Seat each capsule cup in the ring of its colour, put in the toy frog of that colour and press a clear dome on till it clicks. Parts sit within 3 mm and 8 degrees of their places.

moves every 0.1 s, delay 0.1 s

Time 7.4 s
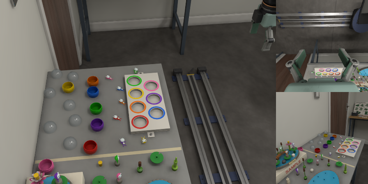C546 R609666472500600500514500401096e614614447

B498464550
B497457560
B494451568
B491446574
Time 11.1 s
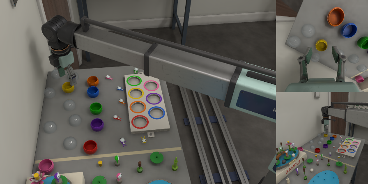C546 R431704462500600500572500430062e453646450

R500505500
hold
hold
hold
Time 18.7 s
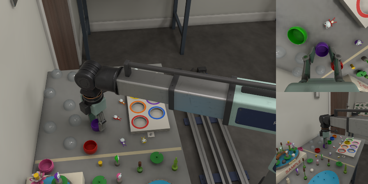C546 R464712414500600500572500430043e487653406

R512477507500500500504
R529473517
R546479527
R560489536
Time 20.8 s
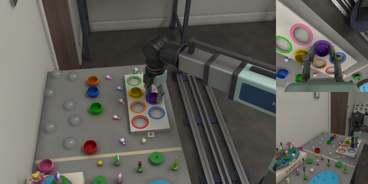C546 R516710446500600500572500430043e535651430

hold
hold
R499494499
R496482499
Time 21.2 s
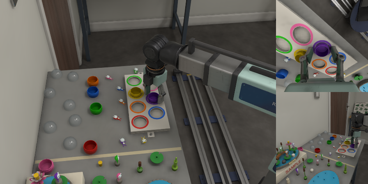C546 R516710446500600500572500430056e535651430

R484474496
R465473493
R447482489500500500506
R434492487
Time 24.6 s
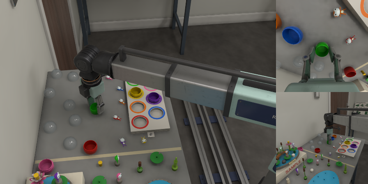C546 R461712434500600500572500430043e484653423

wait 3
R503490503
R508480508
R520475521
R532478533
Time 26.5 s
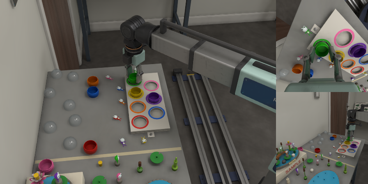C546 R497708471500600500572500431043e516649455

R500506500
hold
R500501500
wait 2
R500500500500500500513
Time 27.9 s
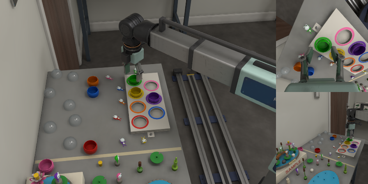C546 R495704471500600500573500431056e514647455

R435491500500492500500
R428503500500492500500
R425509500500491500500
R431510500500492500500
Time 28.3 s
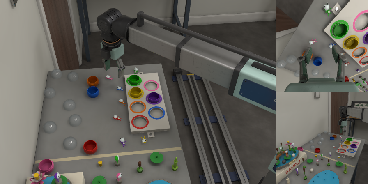C546 R474701471500600500578500438062e497643456

R441510500500493501500
R459510500500495501500
R477511499
R491510500
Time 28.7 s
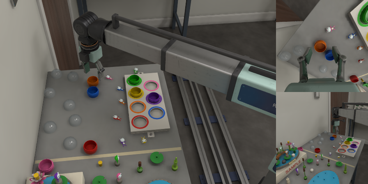C546 R455704471500600500583500444063e477646457

R499507500
hold
hold
hold
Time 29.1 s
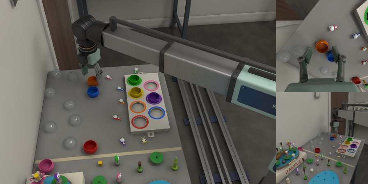C546 R454707471500600500583500444063e475648457

hold
R500506500
R500512500
R500515500
R500514500
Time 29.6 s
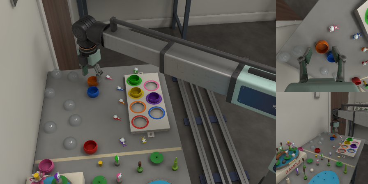C546 R454708471500600500583500444062e475650457

R500509500
hold
hold
R500500500500500500475
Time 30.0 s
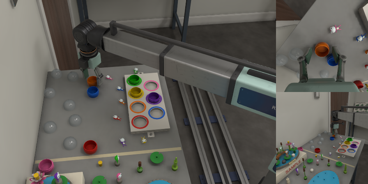C546 R454712471500600500583500444063e475653457

hold
hold
hold
hold
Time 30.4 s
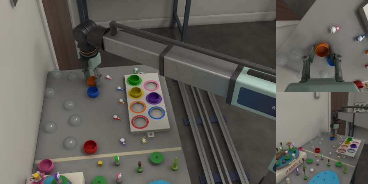C546 R454712471500600500583500444044e475653457

hold
hold
R501501500500500500494
hold
hold
R500501500
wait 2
R501489499
R504477496
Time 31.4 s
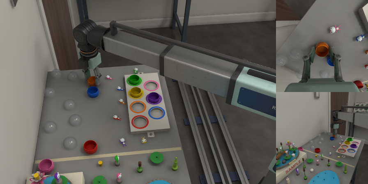C546 R455712471500600500583500444043e475653457

R515466488
R527465479
R540474469
R549486461
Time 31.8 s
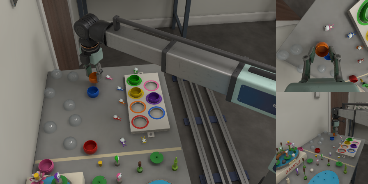C546 R458703468500600500583501444043e479645454

R555495457
R557498456
R557499456
R557500456
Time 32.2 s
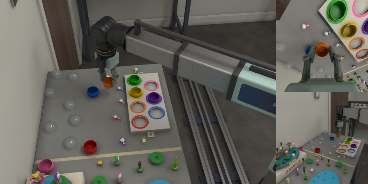C546 R475699455499600501583501444043e497642441

R555504456
R552509459
R540517469
R527524480
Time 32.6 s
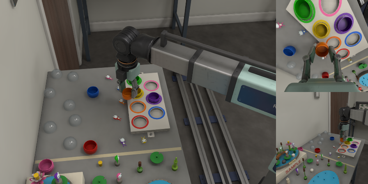C546 R494700440499600501583501444043e515643427

R513524490
R505521496
R501514499
R501510500
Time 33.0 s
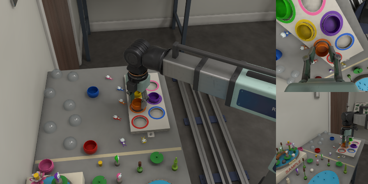C546 R501707435500600500583501444043e522649422

R500505500
hold
R500501500
hold
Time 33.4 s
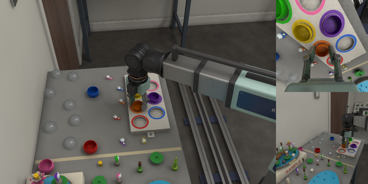C546 R501710435500600500583500444043e522651422

hold
R500501500500500500513
hold
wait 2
R499492501
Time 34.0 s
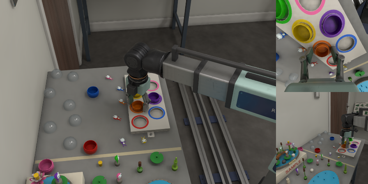C546 R501710435500600500583500444056e522651422

R496479502
R483473508
R462478518
R442490527500500500506
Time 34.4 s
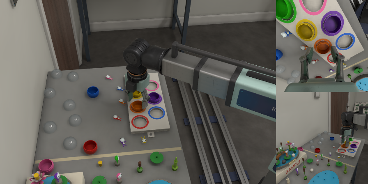C546 R499705436500600500583501444056e521647423

R430498533
R426502534
R426504534
R431504532500500500500
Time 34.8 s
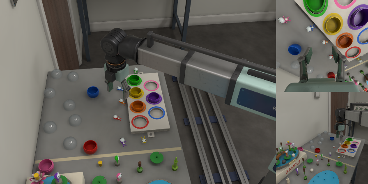C546 R479703445500600500583500444062e500645432

R441504528
R458505520
R477508511
R491509504
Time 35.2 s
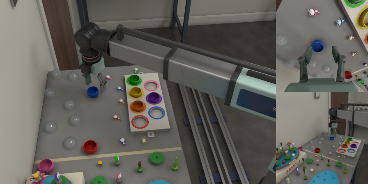C546 R458704455500600500583500444062e480646442

hold
hold
hold
hold
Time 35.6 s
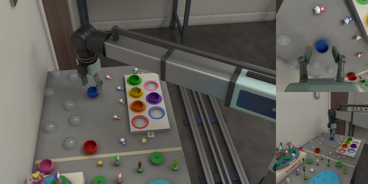C546 R456707456500600500583500444062e478648443

R500506500
R500512499
R500515499
R500514500
R500510500
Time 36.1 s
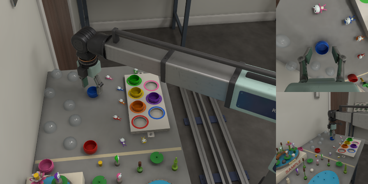C546 R456709456500600500583500444062e478651443

hold
hold
R500500500500500500475
hold
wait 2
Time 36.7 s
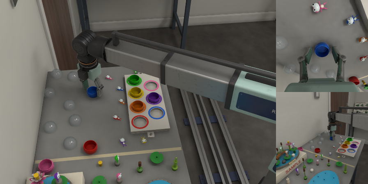C546 R456712456500600500583500444062e478653443

hold
hold
hold
hold
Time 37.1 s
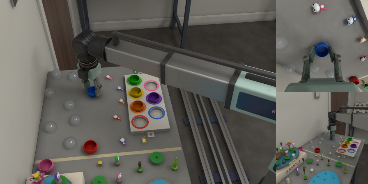C546 R456712456500600500583500444044e478653443

hold
hold
R503488498
R510476495500501500500
R527469488500502500500
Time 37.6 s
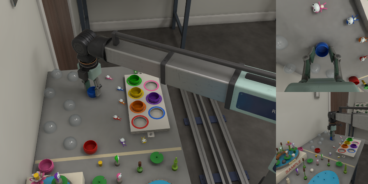C546 R456711456500600500583500444043e478653443

R545473480500504500500
R559482474500505500500
R567489469500505500500
R570495468500505500500
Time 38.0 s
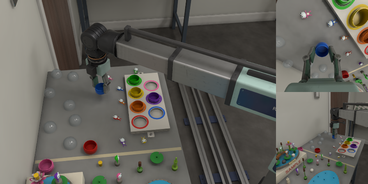C546 R468702450500600500581501441043e490645437

R571496467499506499500
R572497468499506499500
R571497468500506499500
R570500468500506500500
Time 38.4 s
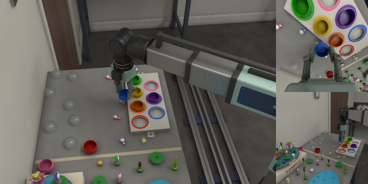C546 R491701440500600500577500436043e513643427

R566504470500505500500
R553514476500504500500
R536522484500503499500
R519524492
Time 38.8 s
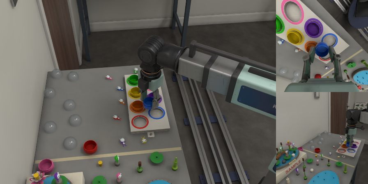C546 R513702430499600500573501432043e535644416

R507520497
R502515499
R500510500
R500506500
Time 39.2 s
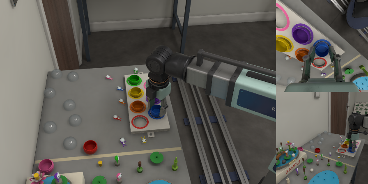C546 R518709428500600500572500430043e539650414

hold
hold
hold
R500500500500500500513
hold
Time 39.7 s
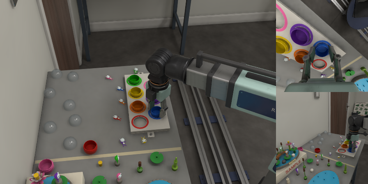C546 R518710428500600500572500430043e539651414

hold
hold
hold
hold
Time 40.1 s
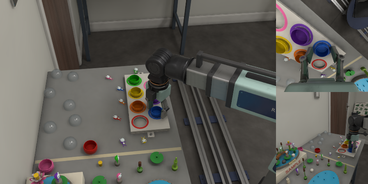C546 R518710428500600500572500430056e539651414

R500498499
R497489497
R490479493
R475476485
R460480475500500500506
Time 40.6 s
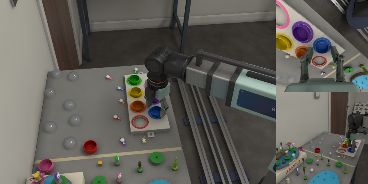C546 R516706427500600500572500430056e538649414

R447490467
R441497462
R439501461
R438502460
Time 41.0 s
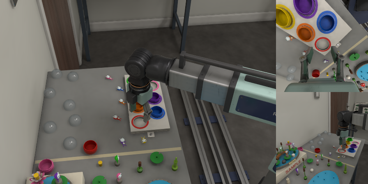C546 R500703416501600501572500431056e524645406

R438503460
R437503460
R438503460
R440503462
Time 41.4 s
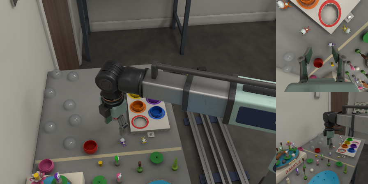C546 R479703403501600501572500430062e505645396

R448502467
R459503473
R475505483
R488508491
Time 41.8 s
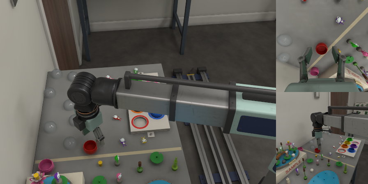C546 R462704392501600501572500430062e488646387

R496508498
hold
hold
hold
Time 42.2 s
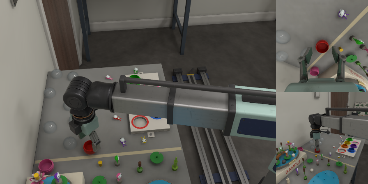C546 R461707391500600500572500430062e485648385

hold
R500506500
R500512499
R500515499
R500514500
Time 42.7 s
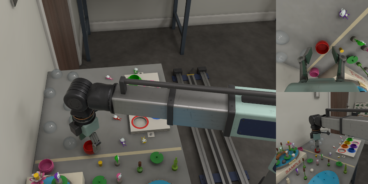C546 R461709391500600500572500430062e485650385

R501509500
hold
hold
R500500500500500500475
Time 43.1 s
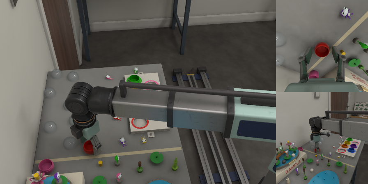C546 R461712391500600500572500430062e485653385

hold
hold
hold
hold
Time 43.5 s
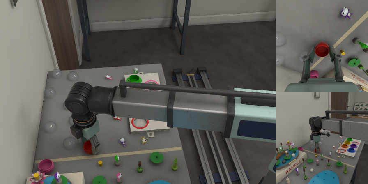C546 R461712391500600500572500431044e485653385

hold
R507491505500504500500
R517483511500508500500
R535479522500516500500
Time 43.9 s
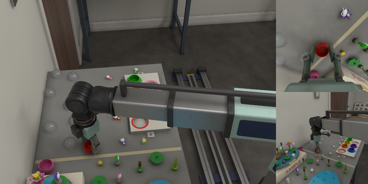C546 R462711391500600500571500429043e485652386

R550483531500523500500
R561490538500529500500
R566493541500532500500
R567495541500532500500
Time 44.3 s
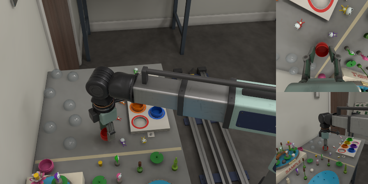C546 R478705402500600500550500413043e499647393

R565497540500531500500
R555503534500526500500
R543509527501521499500
R525513516
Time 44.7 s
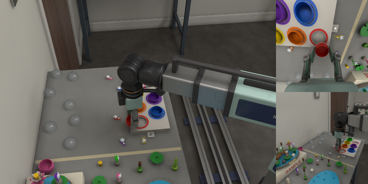C546 R498705414499600499518499402043e519646403

R512514508501506499500
R504513502
R501510501
R500506500
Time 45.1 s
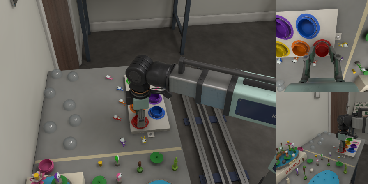C546 R503709417500600500510500401043e525650406

hold
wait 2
R500500500500500500513
hold
hold
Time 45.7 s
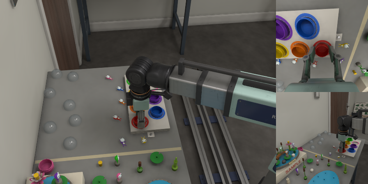C546 R503710417500600500510500401043e525651406

hold
hold
hold
R498493499
R495481497
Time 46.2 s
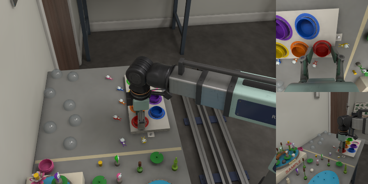C546 R503710417500600500510500401056e525651406

R483472490500500501500
R466472480500500502500
R449481470499500503506
R437492464499500503500
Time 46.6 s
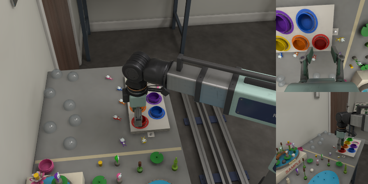C546 R498703414499600500510500401056e521645404

R432499461499500504500
R430503460500500504500
R430504459500500504500
R430504459499500504500
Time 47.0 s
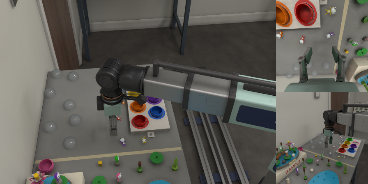C546 R477701402496600500510500401062e503644395

R430504459499500504500
R430504459499500504500
R431504459499500504500
R431504459499500504500
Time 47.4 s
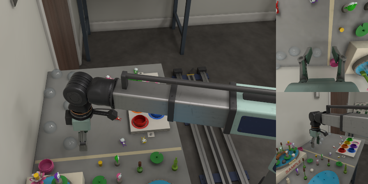C546 R454702389492600499510500401062e483645384

R436503463499500504500
R446503468500500504500
R461504478
R479507487
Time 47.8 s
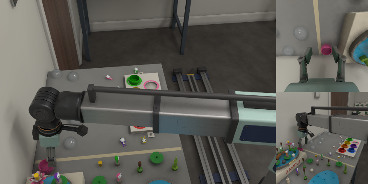C546 R432704376488599499510500401062e464646374

R491508495
R498506499
hold
R500501500
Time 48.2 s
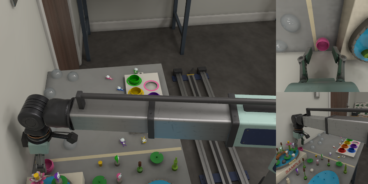C546 R427706373486599499510501401062e459648371

hold
hold
R500506499
R500512498
R501515498
